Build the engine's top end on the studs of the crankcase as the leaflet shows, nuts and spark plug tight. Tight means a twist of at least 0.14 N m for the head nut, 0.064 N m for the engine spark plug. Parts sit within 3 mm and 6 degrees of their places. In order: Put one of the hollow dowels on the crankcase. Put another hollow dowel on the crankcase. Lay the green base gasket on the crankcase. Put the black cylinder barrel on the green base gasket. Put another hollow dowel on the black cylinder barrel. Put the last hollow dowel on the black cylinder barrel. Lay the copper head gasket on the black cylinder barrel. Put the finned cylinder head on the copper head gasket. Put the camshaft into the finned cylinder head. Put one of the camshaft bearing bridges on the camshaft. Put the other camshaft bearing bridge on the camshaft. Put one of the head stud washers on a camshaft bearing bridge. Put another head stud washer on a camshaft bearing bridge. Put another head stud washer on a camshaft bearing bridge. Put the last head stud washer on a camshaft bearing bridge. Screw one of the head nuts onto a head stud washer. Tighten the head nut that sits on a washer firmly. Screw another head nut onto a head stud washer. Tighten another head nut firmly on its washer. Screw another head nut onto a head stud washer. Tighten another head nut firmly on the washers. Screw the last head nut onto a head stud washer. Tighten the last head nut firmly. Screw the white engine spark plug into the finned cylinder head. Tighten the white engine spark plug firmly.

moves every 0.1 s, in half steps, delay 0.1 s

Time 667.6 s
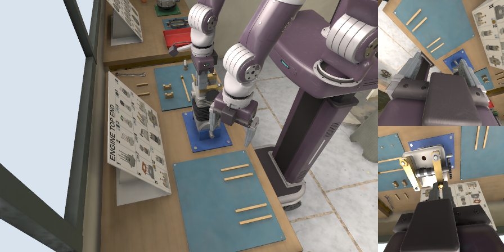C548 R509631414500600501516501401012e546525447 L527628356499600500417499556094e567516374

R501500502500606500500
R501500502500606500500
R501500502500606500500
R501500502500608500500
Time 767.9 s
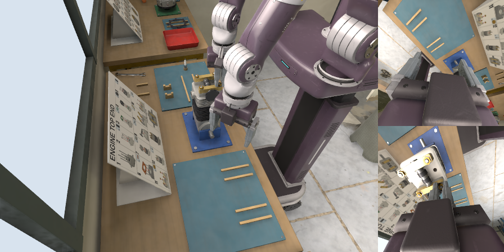C548 R525632417501600501600500491021e554520449 L527628356499600500417499556094e566516375

hold
hold
hold
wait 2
R501498502500456500500
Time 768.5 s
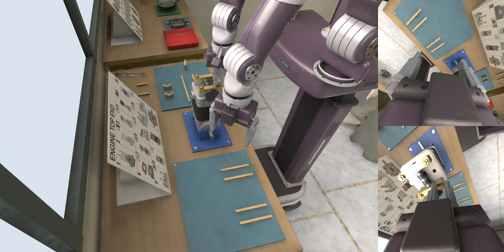C548 R525632417500600501599500488020e554520449 L527628356499600500417499556094e566516374

R501498502500412500500
R501498502500394500500
R501498502500394500500
R503498503500394500500
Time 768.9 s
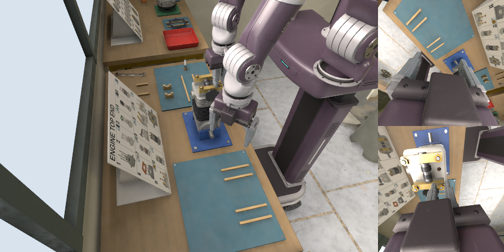C548 R525632417500600501592499539020e554520449 L527628356499600500417499556094e566516374

R501498502498394499500
R501500502498394499500
R501500502500394500500
R501498502500392500500
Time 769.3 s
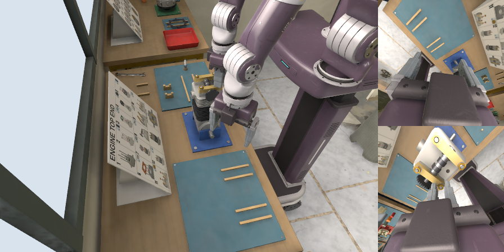C548 R525632417501600500536499593020e554520449 L527628356499600500417499556094e566516374

R502498501500392500500
R502498501500394500500
R501498502500394500500
R501498502499394502500
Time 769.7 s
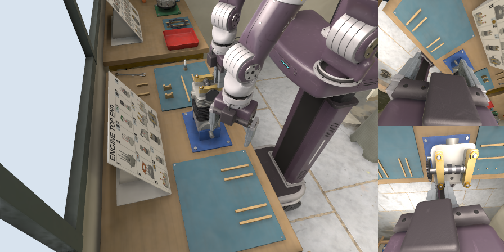C548 R525632417501600501457500590020e554520449 L527628356499600500417499556094e566516374

R501500502499394502500
R503500503500394500500
R503498503500394500500
R501498502500394500500
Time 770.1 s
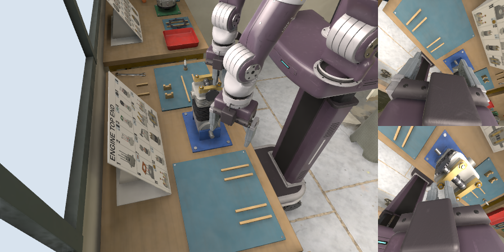C548 R525632417500600501405500532020e554520449 L527628356499600500417499556094e566516374

R501498502500392500500
R501498502500392500500
R501498502499394502500
R501498502499394502500
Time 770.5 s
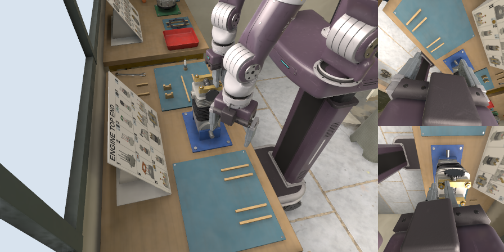C548 R525632417501600501412501453020e554520449 L527628356499600500417499556094e566516374

R501498502500394500500
R501500502500394500500
R501500502500394500500
R502498501500394500500
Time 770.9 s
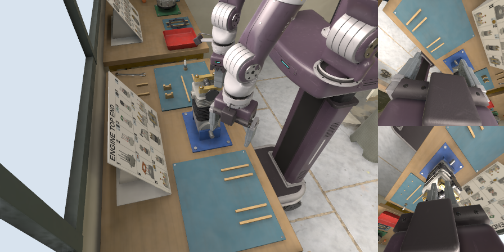C548 R525632418501600501472501404020e554520449 L527628356499600500417499556094e566516374

R502498501499402502500
R501498502498438501500
R501498502498478499500
hold
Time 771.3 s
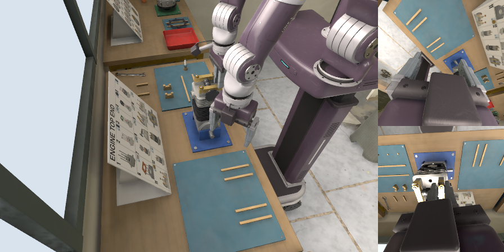C548 R525632417500600501538501407020e554520449 L527628356499600500417499556094e566516374

R501498502500500500493
hold
hold
R503498505500502500495
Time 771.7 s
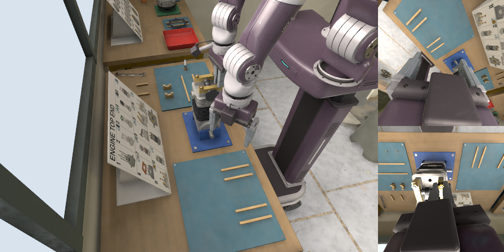C548 R525632417500600500539500408013e554520449 L527628356499600500417499556094e566516374

hold
R501498504500500500495
R501498504500506500504
R501500504500544500500
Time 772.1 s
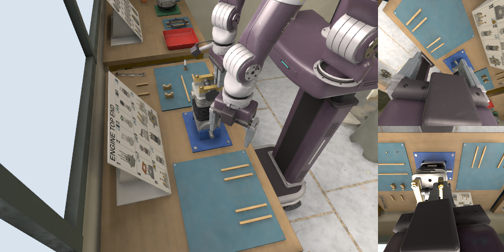C548 R525632417500600500539500408012e554520449 L527628356499600500417499556094e566516375

R501500504500586500500
R501500504500604500500
R501500504502606501500
R501500504502606499500
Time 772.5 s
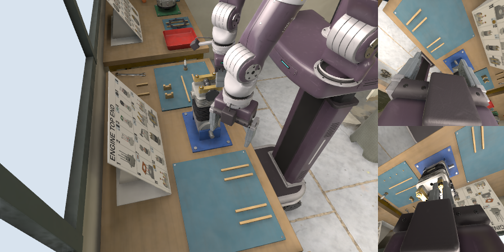C548 R525632417500600500487500401012e554520449 L527628356499600500417499556094e566516374

R501500504500608500500
R501500504500608500500
R501500504500608500500
R501500504500608500500
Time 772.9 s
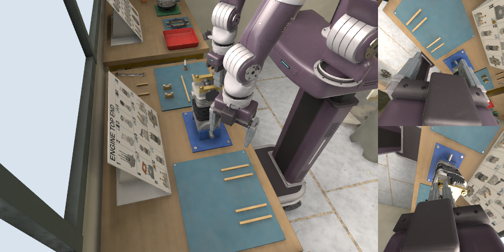C548 R525632417500600501420501441012e554520449 L527628356499600500417499556094e566516374

R501500504500608500500
R501500504500606500500
R501500504500606500500
R501500504500606500500
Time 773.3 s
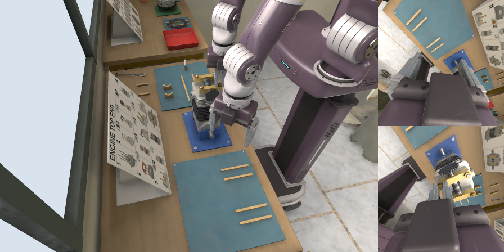C548 R525632417500600501401500517012e554520449 L527628356499600500417499556094e566516374

R501500504500606500500
R501500504500606500500
R501500504500606500500
R501500504500606500500
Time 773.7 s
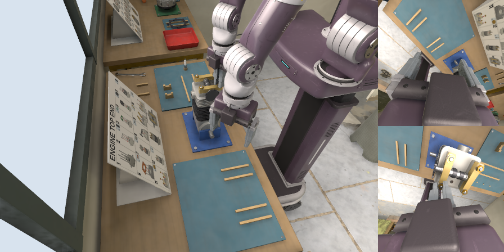C548 R525632417500600501444499583012e554520449 L527628356499600500417499556094e566516374

R501500504500606500500
R501500504500608500500
R501500504500606500500
R501500504500606500500
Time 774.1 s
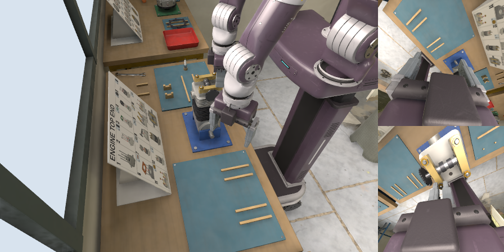C548 R525632417500600501521499598012e554520449 L527628356499600500417499556094e566516374

R501500504500606500500
R501500504500606500500
R501500504500608500500
R501500504499608502500
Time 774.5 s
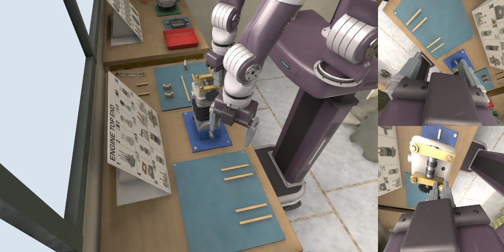C548 R525632417501600501585499553012e554520449 L527628356499600500417499556094e566516375

R501500504499598502510
R501500504500560500508
R501498504500522500500
hold
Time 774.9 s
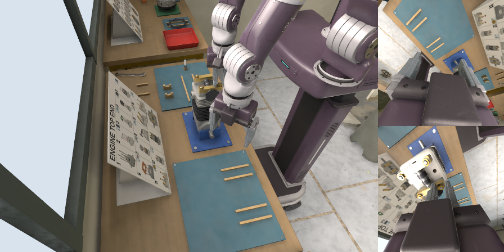C548 R525632418501600501599499489020e554520449 L527628356499600500417499556094e566516375

hold
hold
hold
hold
R502500501500456500500
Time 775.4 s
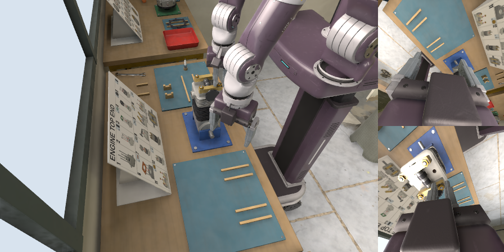C548 R525632418500600501599500488020e554520449 L527628356499600500417499556094e566516375

R502500501500410500500
R501498502500394500500
R501498502500394500500
R501498502500394500500
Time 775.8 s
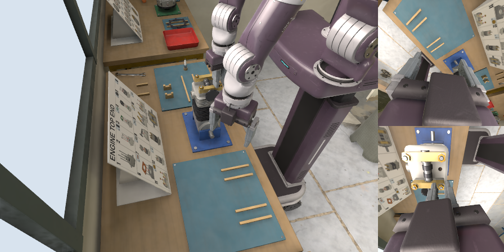C548 R525632417500600501587499549020e554520449 L527628356499600500417499556094e566516374

R501498502500394500500
R501498502500392500500
R501498502498394499500
R501498502498394499500
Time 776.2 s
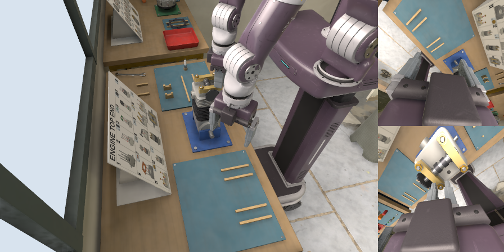C548 R525632417500600501525499597020e554520449 L527628356499600500417499556094e566516374

R503500503500394500500
R503500503500394500500
R501498502500394500500
R501498502499394502500
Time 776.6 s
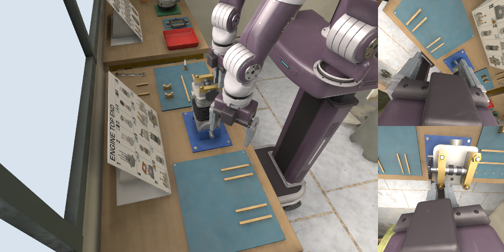C548 R525632418501600500448500586020e554520449 L527628356499600500417499556094e566516374

R502498501499392502500
R502498501500394500500
R501498502502394501500
R501500502500394500500
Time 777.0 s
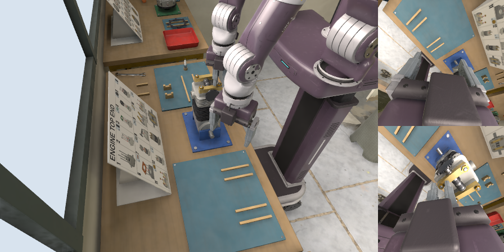C548 R525632417501600501402500522020e554520449 L527628356499600500417499556094e566516374

R501500502500394500500
R501498502499394502500
R501498502499392502500
R501498502500394500500
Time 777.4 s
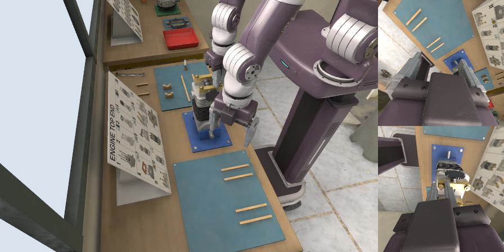C548 R525632417500600501417501445020e554520449 L527628356499600500417499556094e566516374

R501498502500394500500
R501498502500394500500
R501498502500394500500
R501498502500394500500
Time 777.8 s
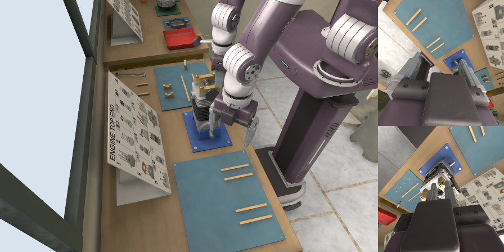C548 R525632418501600501482501402020e554520449 L527628356499600500417499556094e566516374

R501498502500400500500
R502498501498438501500
hold
R501500502500498500500
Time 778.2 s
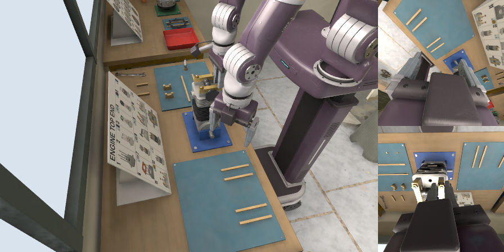C548 R525632417500600500539500408020e554520449 L527628356499600500417499556094e566516374

R501500502500500500493
R501498502500500500500
hold
hold
hold
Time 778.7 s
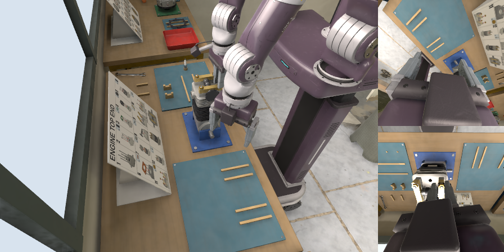C548 R525632417500600501539501408020e554520449 L527628356499600500417499556094e566516374

R503498503500500500494
hold
R503498505500500500495
R503498505500508500500
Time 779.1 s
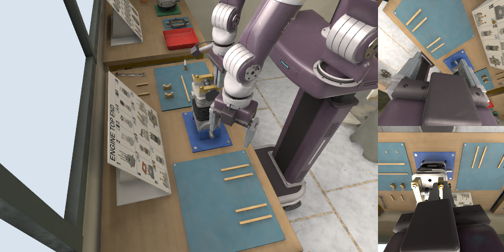C548 R525632417500600501539500408012e554520449 L527628356499600500417499556094e566516374

R503498505500544500504
R503498505500584500500
R503498505500602500500
R503498505500606500500
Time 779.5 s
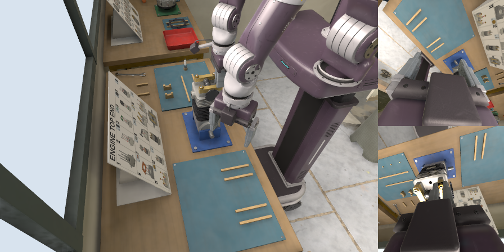C548 R525632417500600500508500400012e554520449 L527628356499600500417499556094e567516375

R503500505501606498500
R503500505501606498500
R503500505500606500500
R503500505500606500500
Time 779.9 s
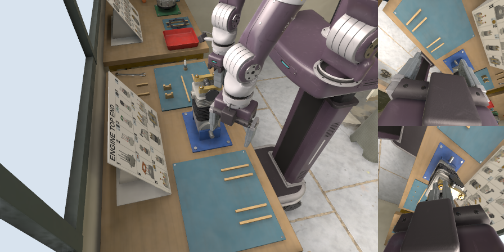C548 R525632417500600500434501425012e554520449 L527628356499600500417499556094e566516375

R503500505501606498500
R501500504501606498500
R501500504500606500500
R501500504500606500500
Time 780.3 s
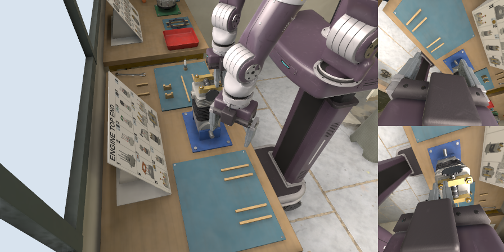C548 R525632417500600500400500494012e554520449 L527628356499600500417499556094e566516375

R501500504500606500500
R501500504500604500500
R501500504500604500500
R501500504500606500500
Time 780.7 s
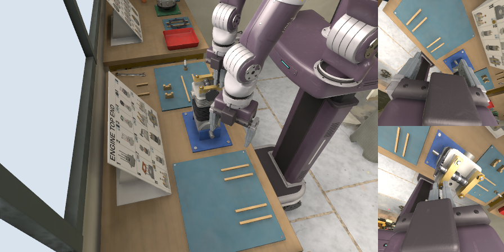C548 R525632417500600500426500567012e554520449 L527628356499600500417499556094e566516375

R501500504500606500500
R501500504500606500500
R501500504500606500500
R501500504500606500500
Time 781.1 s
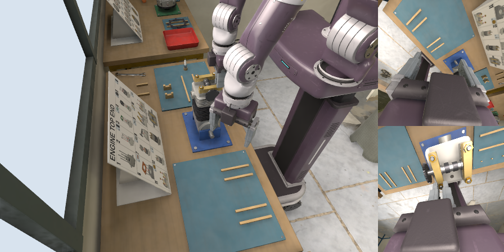C548 R525632417500600501496499600012e554520449 L527628356499600500417499556094e566516375

R501500504500606500500
R501500504500602500500
R501500504500588500500
R501500504500574500500
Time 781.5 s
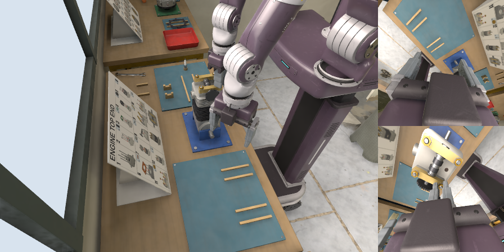C548 R525632417500600501567499574012e554520449 L527628356499600500417499556094e566516375

R501500504500558500500
R501500504500548500500
R501500504500544500500
R501500504500544500500
